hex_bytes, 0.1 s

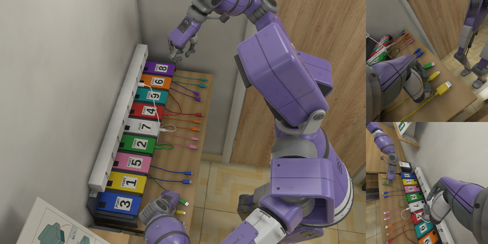R 3 815 832, 1 100 0, -81 1 -58, 4, tips 18 33 107, 18 61 108, 6 44 74, -10 40 66. L -34 1220 467, 3 100 -6, -30 -5 -95, 4, tips 18 -33 107, 18 -61 108, 6 -43 74, -10 -40 66. Base. Camera 2078, 0 82 58, 100 0 0

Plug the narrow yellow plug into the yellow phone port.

800800800800800800F4A8008008008008008008008008008008008008157FD806800800800F3F800800800800800800800800800800800800800800800
